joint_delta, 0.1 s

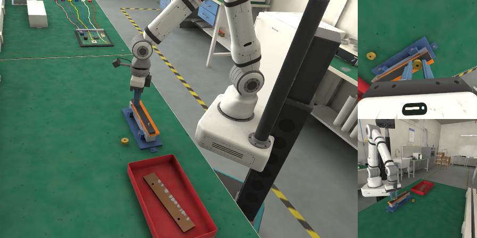R joints -36 19 122 0 38 -167, 409 254 79, 1 1 -100, 40 -92 0, 25. Torso joints 411. Base. Camera -50 1059 689, 26 -77 -59, -89 -42 15

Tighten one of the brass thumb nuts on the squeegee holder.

R501497502500499676475 B500500500
